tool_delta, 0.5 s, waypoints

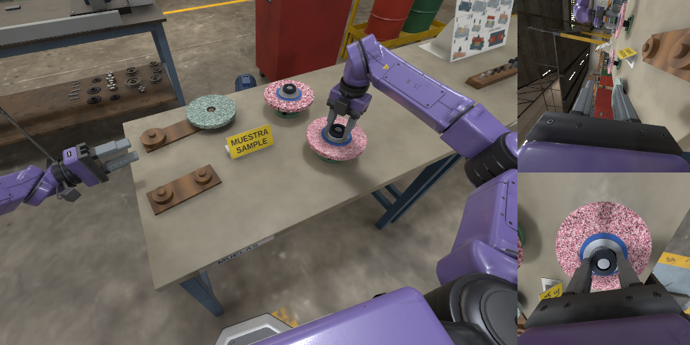R 235 467 524, 0 100 0, 75 0 -66, 45. L -327 434 405, 86 0 52, 0 100 0, 36. Base. Head -17 52. Camera 568, 0 79 61, 100 0 0

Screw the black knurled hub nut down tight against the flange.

R501499499500500646490 L500500500 B500500500 E501500
